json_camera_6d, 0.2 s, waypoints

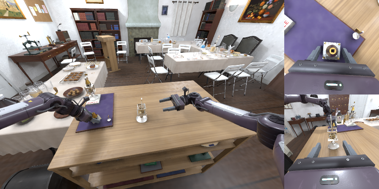R 136 70 623, -98 21 1, -12 -60 79, 74. L -325 163 656, 34 47 81, 72 42 -55, 74. Base. Camera 555, 0 -80 -61
{"right": {"position": [0.136, 0.070, 0.623], "rotation": [-0.177, -0.774, -0.608, -0.120, -0.596, 0.794], "gripper": 0.074}, "left": {"position": [-0.325, 0.163, 0.656], "rotation": [0.603, -0.773, 0.197, 0.720, 0.421, -0.552], "gripper": 0.074}, "base": [0.000, 0.000, 0.000]}

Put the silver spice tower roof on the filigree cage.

{"right": {"position": [0.136, 0.070, 0.623], "rotation": [-0.178, -0.774, -0.607, -0.121, -0.595, 0.794], "gripper": 0.074}, "left": {"position": [-0.325, 0.163, 0.655], "rotation": [0.598, -0.776, 0.201, 0.725, 0.417, -0.549], "gripper": 0.052}, "base": [0.000, 0.000, 0.000]}
